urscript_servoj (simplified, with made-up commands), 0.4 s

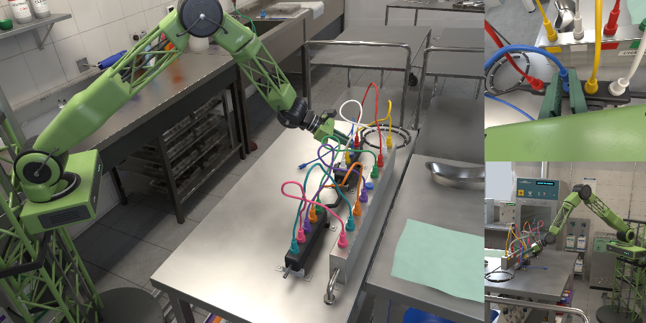R joints 1 54 97 44 -35 156, 1092 -122 120, 75 -42 -51, -48 -88 0, 13. Torso joints 774. Base. Camera 510 -1183 829, 14 84 -53, 96 -24 -12
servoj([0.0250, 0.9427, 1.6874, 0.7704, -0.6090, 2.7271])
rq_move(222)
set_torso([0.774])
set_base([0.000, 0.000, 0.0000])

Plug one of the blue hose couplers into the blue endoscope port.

servoj([0.0233, 0.9514, 1.6874, 0.7647, -0.6051, 2.7423])
rq_move(255)
